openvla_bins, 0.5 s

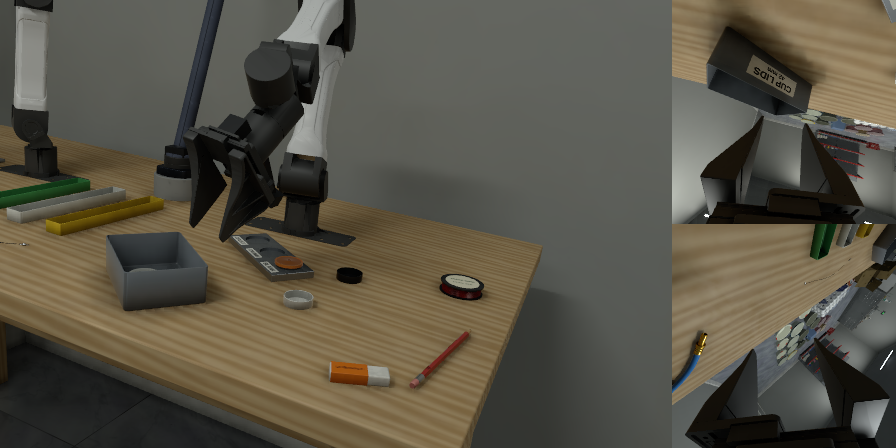R -760 -169 996, 25 84 -47, 87 -41 -28, 75. L -162 3 757, -54 75 -39, 81 34 -47, 51. Camera 1119, 12 -95 -28

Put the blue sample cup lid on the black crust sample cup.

128 128 128 128 128 128 255 73 142 88 134 113 100 173
